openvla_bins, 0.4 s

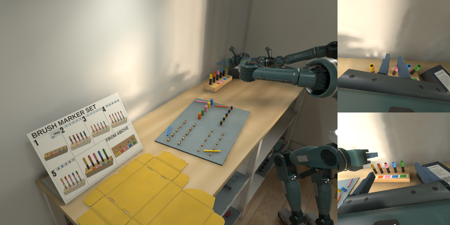R 537 -346 1703, -88 -8 47, 45 -47 76, 110. L 351 -340 1689, -59 -7 80, 77 -33 54, 22. Base. Camera 795, 0 -85 -53

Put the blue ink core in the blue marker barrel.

128 128 128 128 128 128 255 128 128 128 128 128 128 50 88 181 128
